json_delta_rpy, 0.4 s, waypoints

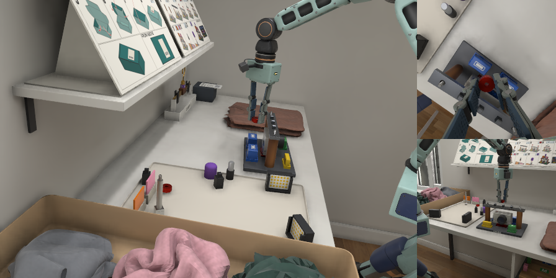R 565 -38 162, 0 1 -100, 99 -16 0, 28. Base. Camera 81 995 530, 50 -78 -38, -82 -57 9

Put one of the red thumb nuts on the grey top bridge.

{"arm": {"position": {"x": 10.2, "y": -91.1, "z": 25.1}, "rotation": {"roll": -0.2, "pitch": -0.2, "yaw": 25.6}, "grip": 0.13}, "base": {"forward": -0.1, "left": 0.0, "turn_left": 0.0}}
